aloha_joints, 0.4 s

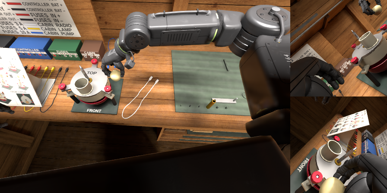R joints 92 26 -94 107 83 -51 14, 453 58 1064, -1 -1 -100, 33 94 -1, 38, tips 13 14 105, 20 64 105, 5 64 105, -8 35 50, -18 34 45. L joints 90 122 -110 117 145 -33 -78, 341 441 1031, 37 -21 -91, -79 45 -42, 32, tips 13 -17 105, 20 -62 105, 5 -61 105, -8 -34 56, -18 -33 50. Torso joints 792. Base. Camera 119 -8 1445, 49 -8 -87, -15 -99 0
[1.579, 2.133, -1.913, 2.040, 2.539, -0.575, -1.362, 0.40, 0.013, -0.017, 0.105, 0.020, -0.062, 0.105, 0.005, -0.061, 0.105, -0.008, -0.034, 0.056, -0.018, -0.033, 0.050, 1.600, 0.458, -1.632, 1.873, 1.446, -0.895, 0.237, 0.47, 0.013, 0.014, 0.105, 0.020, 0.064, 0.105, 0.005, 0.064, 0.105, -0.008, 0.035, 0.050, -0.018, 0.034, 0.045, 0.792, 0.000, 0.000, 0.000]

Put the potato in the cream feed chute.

[1.581, 2.133, -1.918, 2.041, 2.540, -0.573, -1.365, 0.40, 0.013, -0.017, 0.104, 0.020, -0.062, 0.105, 0.005, -0.061, 0.105, -0.008, -0.034, 0.056, -0.018, -0.033, 0.050, 1.574, 0.095, -1.592, 1.498, 1.555, -0.904, 0.038, 0.29, 0.014, 0.021, 0.104, 0.019, 0.061, 0.105, 0.005, 0.062, 0.104, -0.008, 0.035, 0.050, -0.018, 0.034, 0.045, 0.793, 0.000, 0.000, 0.000]
